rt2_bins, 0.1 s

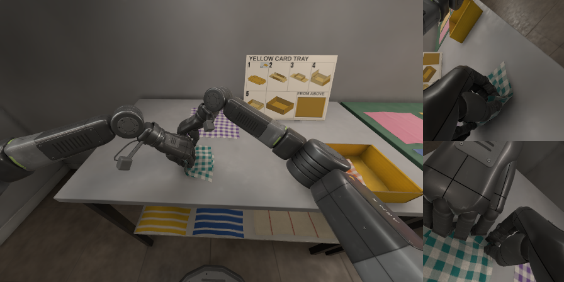R 549 103 875, 0 0 -100, 6 100 0, 0, tips 17 40 124, 21 54 127, 6 50 127, -12 47 122, -27 48 110. L 462 111 875, 20 -3 -98, 6 100 -1, 0, tips 18 -45 124, 20 -61 124, 5 -54 128, -13 -51 122, -28 -53 109. Base. Head 2 34. Camera 165 5 1269, 72 3 -69, 4 -100 0

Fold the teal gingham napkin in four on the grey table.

0 128 128 136 128 128 128 255 128 128 128 128 128 128 128 128 128 128 128 128 128 128 128 127 128 136 129 127 127 255 128 128 128 128 128 128 128 128 128 128 128 128 128 128 128 128 128 128 128 128
